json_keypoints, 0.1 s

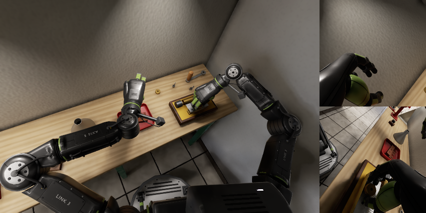R 485 -149 89, 0 1 -100, -32 95 1, 30, tips 15 24 124, 24 69 125, 7 70 125, -10 40 66, -21 39 59. L 519 145 212, 64 -9 -76, -75 17 -65, 42, tips 15 -19 124, 24 -75 126, 6 -75 125, -10 -40 66, -22 -39 59. Base. Camera 111 175 799, 47 -15 -87, -12 -99 10
{"right": {"points": [484.5, -150.0, 209.2, 493.2, -172.4, 89.0, 476.9, -124.6, 89.5], "thumb": [14.9, 23.9, 124.1], "index": [23.9, 69.1, 125.1], "middle": [6.5, 69.6, 124.8], "ring": [-10.0, 40.1, 65.7], "little": [-21.5, 39.5, 59.5]}, "left": {"points": [441.8, 156.3, 303.5, 495.5, 150.5, 192.0, 541.7, 140.3, 231.9], "thumb": [15.0, -18.5, 124.2], "index": [24.2, -75.4, 125.6], "middle": [6.0, -75.5, 124.9], "ring": [-9.8, -40.0, 65.7], "little": [-21.7, -39.4, 59.1]}, "base": [0.0, 0.0, 0.000]}

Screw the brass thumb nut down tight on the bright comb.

{"right": {"points": [484.8, -149.2, 209.1, 492.5, -168.9, 89.0, 478.8, -127.9, 89.2], "thumb": [14.9, 27.9, 124.1], "index": [23.9, 65.1, 125.1], "middle": [6.6, 65.6, 124.8], "ring": [-10.0, 40.1, 65.5], "little": [-20.9, 39.6, 58.9]}, "left": {"points": [442.1, 156.5, 303.4, 495.8, 150.7, 191.8, 542.1, 140.5, 231.8], "thumb": [14.8, -18.6, 124.2], "index": [24.2, -75.9, 125.4], "middle": [6.0, -75.6, 124.9], "ring": [-9.8, -40.0, 65.8], "little": [-21.5, -39.4, 59.1]}}
